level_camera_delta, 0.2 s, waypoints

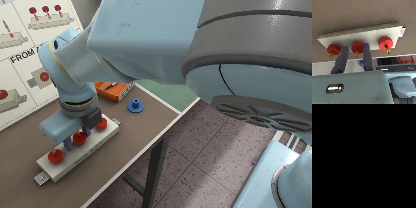R -110 442 317, -1 100 0, 59 1 81, 38. Camera 490, 8 72 69, 99 -11 0

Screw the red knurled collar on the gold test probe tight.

R498500503500482500500
